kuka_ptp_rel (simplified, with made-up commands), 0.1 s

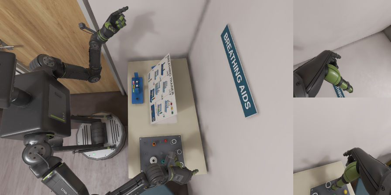R joints 63 57 -54 83 43 -59 82, 657 -398 1040, 43 32 -85, 69 -72 8, 72, tips 15 -12 123, 15 106 124, 6 43 75, -10 40 66, -21 39 60. L joints 29 10 15 129 31 -34 88, 487 264 1367, 52 -64 56, -63 -74 -25, 72, tips 15 12 123, 15 -106 124, 6 -43 75, -10 -40 66, -21 -39 60. Torso joints 458. Base. Camera 497 -324 1862, 5 36 -93, 98 -21 -3

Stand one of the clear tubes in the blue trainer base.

R: PTP_REL {A1 -0.20, A2 -0.08, A3 0.08, A4 -0.14, A5 0.47, A6 -0.61, A7 0.40}
R: GRIP(71.6)
L: GRIP(71.6)
